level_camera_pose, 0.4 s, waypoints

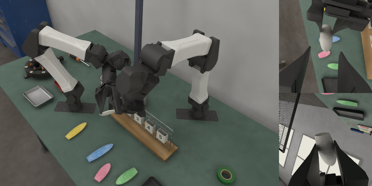R -122 613 555, 11 37 -92, 82 49 29, 33. L -69 530 531, -51 86 7, 83 47 30, 57. Camera 1633, 1 68 73, 100 -1 0
R470653389511537408582549529033 L483633383449586507583547530057

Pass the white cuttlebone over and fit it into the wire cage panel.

R470653389511537408582549529032 L483633382449586507583547530055
